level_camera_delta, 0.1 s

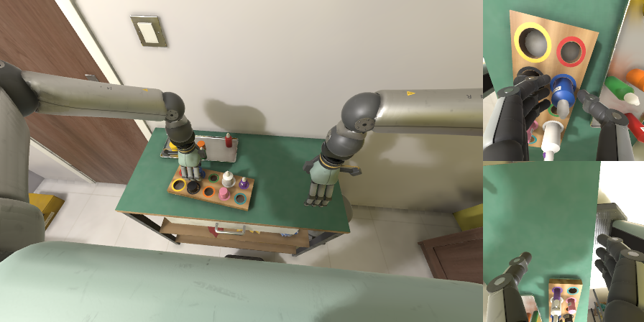R 236 552 269, 0 100 -1, -9 -1 -100, 105, tips 0 -62 145, 23 60 147, 0 60 147, -23 60 147. L -179 626 375, 2 100 0, 10 0 99, 46, tips 0 32 145, 23 -31 147, 0 -31 147, -23 -30 146. Base. Head 5 56. Camera 1493, 0 83 56, 100 0 0

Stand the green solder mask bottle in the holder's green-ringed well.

R500500500500500500501t500500500i500500500m500500500r500500500 L500493500500500500501t500501500i500500500m500500500r500500500 B500500500
